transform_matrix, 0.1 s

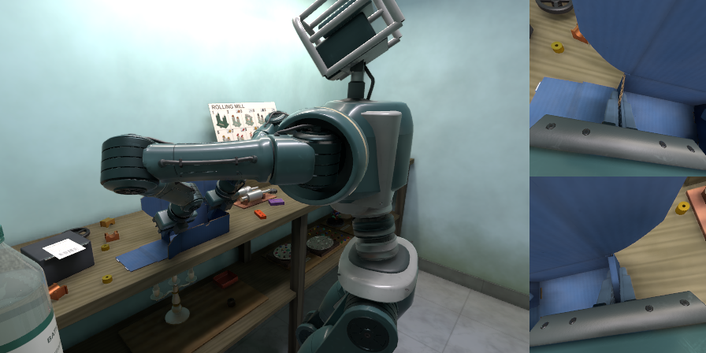R 493 -33 40, 55 -15 -82, -27 -96 0, 9. L 537 141 39, 67 -19 -72, -27 -96 0, 2. Base. Camera -116 735 449, 45 -85 -27, -89 -46 0
right matrix: 0.787 -0.270 0.555 0.493 -0.222 -0.963 -0.153 -0.033 0.575 -0.003 -0.818 0.040; gripper: 0.009
left matrix: 0.690 -0.272 0.671 0.537 -0.194 -0.962 -0.190 0.141 0.697 0.000 -0.717 0.039; gripper: 0.002
base: 0.000 0.000 0.000

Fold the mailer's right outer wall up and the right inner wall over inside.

right matrix: 0.791 -0.269 0.549 0.492 -0.225 -0.963 -0.148 -0.034 0.569 -0.007 -0.823 0.035; gripper: 0.004
left matrix: 0.690 -0.272 0.671 0.538 -0.194 -0.962 -0.190 0.141 0.697 0.000 -0.717 0.039; gripper: 0.020
